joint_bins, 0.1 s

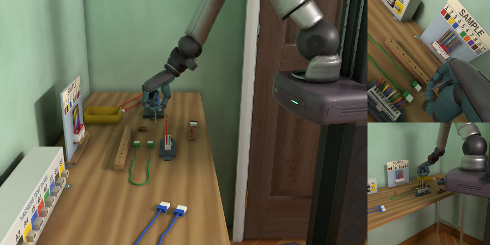R joints 35 40 -3 113 101 28 -135, 489 -201 114, 5 2 -100, 99 9 6, 0, tips 17 40 106, 19 53 108, 7 45 63, -10 42 56, -22 42 51. Torso joints 717. Base. Camera 689 1033 548, -22 -91 -35, -97 23 1

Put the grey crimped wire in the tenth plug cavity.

128 135 127 130 142 134 113 0 128 128 128 128 128 128 128 128 128 128 128 128 128 128 128 128 128 128 128
